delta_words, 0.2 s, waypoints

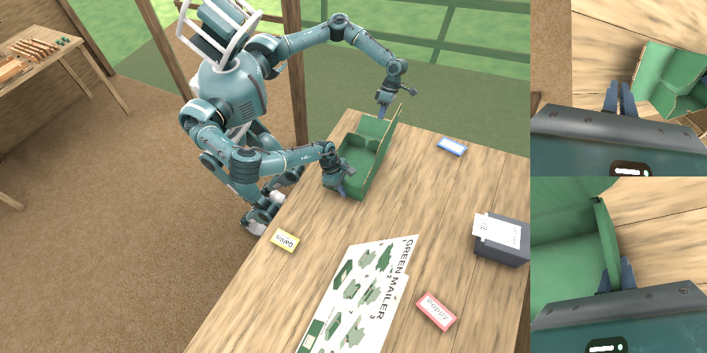R 147 922 567, 34 91 -24, -53 -2 -85, 10. L 340 895 889, -23 91 -34, -49 -41 -77, 6. Base. Camera 1744, -13 80 58, 99 16 0

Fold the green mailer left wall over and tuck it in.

R right 1 down 7 tipnear 1 close 1 L left 11 up 28 near 19 tipnear 7 tipleft 1 open 11 B500500500
